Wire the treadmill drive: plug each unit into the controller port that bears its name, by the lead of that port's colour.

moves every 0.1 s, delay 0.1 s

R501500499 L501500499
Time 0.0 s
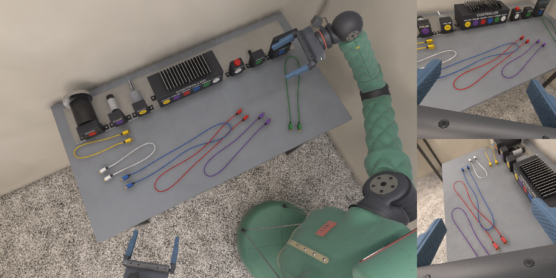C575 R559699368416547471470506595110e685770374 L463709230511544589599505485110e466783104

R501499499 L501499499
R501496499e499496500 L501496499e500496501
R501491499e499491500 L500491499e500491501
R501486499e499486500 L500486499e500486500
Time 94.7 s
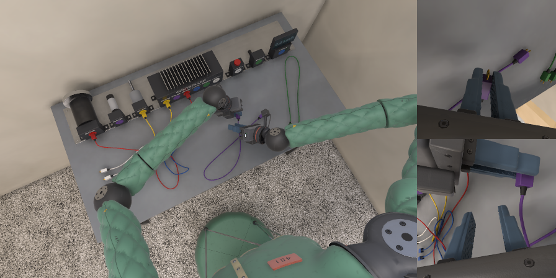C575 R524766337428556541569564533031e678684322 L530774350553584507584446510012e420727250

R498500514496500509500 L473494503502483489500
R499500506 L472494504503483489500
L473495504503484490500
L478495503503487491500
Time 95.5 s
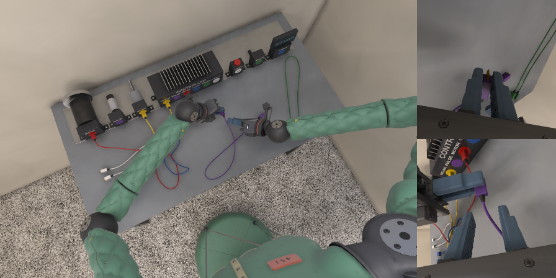C575 R523766341424552539564571530031e679685320 L514770353563571532564429531012e410736231

hold
hold
hold
L500499498
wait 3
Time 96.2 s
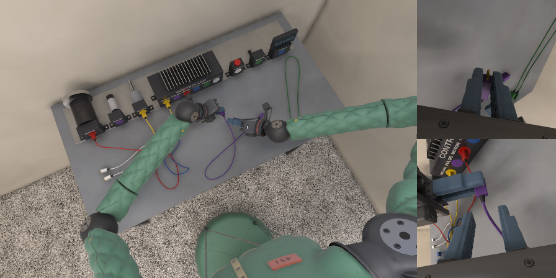C575 R523766341424552539564571531031e679685320 L515770353563571531564429531012e410735231

R495502504
R489504509
R484506513501499500500e483505513 L500500499
R482507514
R483506513
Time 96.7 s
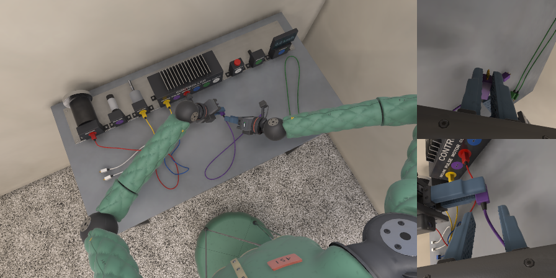C575 R519768345424552539564570532031e674687324 L515770353563571531564429531012e410735231

R487505511
R493502505
hold
R499500499
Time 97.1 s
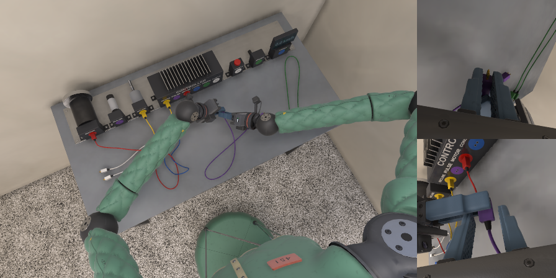C575 R514770349424552538564570532031e670689326 L515770353563571531564429531012e410735231

R499500499500500500469
hold
hold
hold
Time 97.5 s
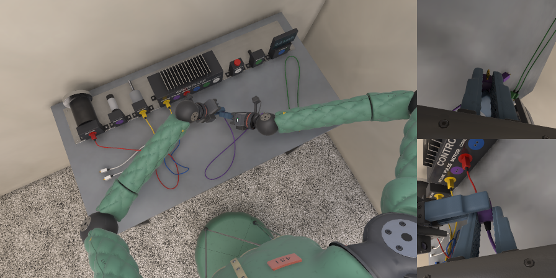C575 R514770349424552538564570532017e670689326 L515770353563571531564429531012e410735231

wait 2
L500500498500500499516
hold
L500500499500500500500
hold
L497498498
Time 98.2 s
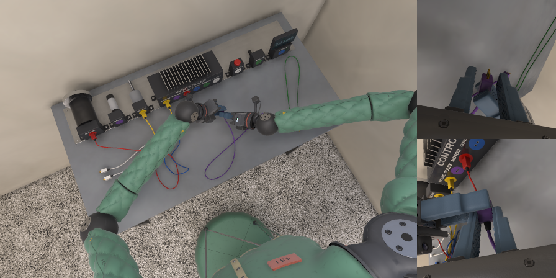C575 R514770349424552538564570532017e670689326 L515770353564571531564429531028e410735231

L493494496
L485489491500502501500
L475485484499504502500
R496501499501500498500 L464487477498507504500
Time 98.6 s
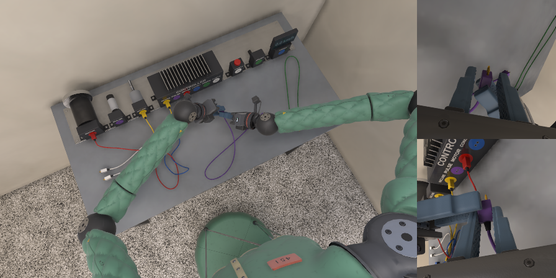C575 R514770349423552538563571532017e670689326 L511767350563571530565430530028e405733228

R488503501503500494500 L457492470497511506500
R477504502505500490500 L454497467497514508500
R469505503507500485500 L451500465497516509500
R464506504508500482500 L450501464498517510500
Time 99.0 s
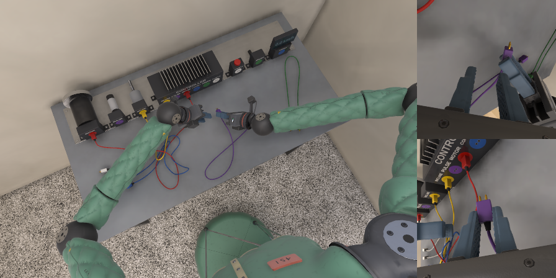C575 R508771349429557541570562535017e659689334 L494764338560578517575437522028e392724221

R462506504508500481500 L449500464498517510500
R463506504508501481500 L450500464499516510500
R463505504508501481500 L450500464499516510500
R462505504509500481500e430496526 L450501465500516510500
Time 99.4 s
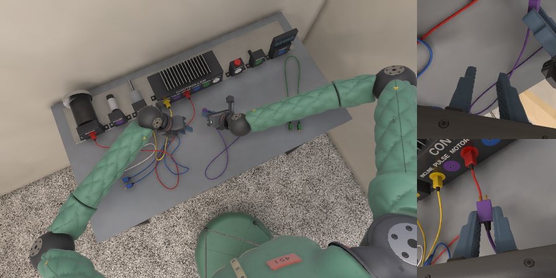C575 R493773351445568549583538541017e634688345 L474764323551586503586449504028e380714212

R462505505509500481500 L452500467500515509500
R465506507508500482500 L461500473500513508500
R467507509507501484500 L473500480500509506500
R473509513505501489500 L485500489501505503500
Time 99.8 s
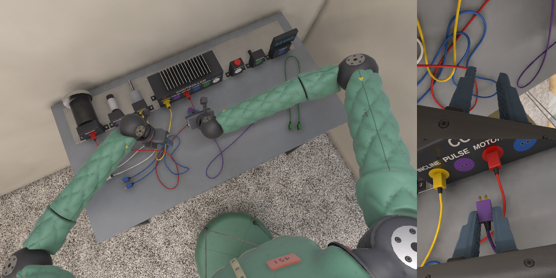C575 R477776354463573558589510544017e606687352 L456764311540591494590460486028e372706204

R480511518503500494500 L494500495500502501500
R487512519501500497500 L500500499
R492509516
R496504510
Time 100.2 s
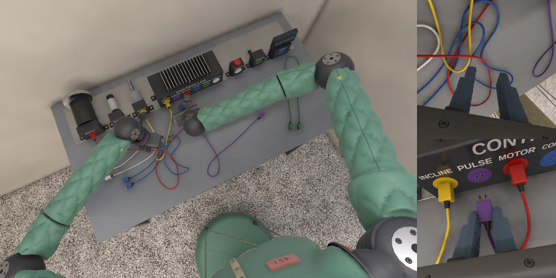C575 R469780361470573561590500544017e596688352 L453764309538592493591461484028e371706203

R499501504
hold
hold
hold
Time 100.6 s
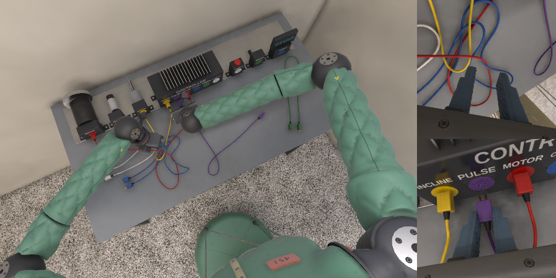C575 R468781363470573561590500544017e596688352 L453764309538592493591461484028e371706203

hold
R501500500
R502500500 L502500500
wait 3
R499499502501500500500
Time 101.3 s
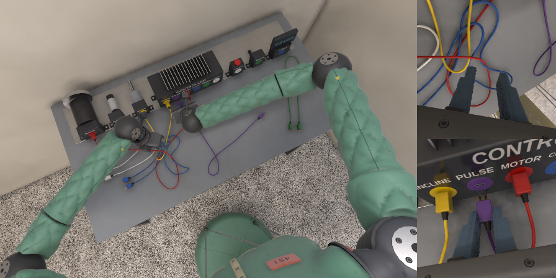C575 R468781363470573561590500544017e597688352 L454764309538592493591461484028e372706203

R497498505
R497498507
R498499506
R498500507
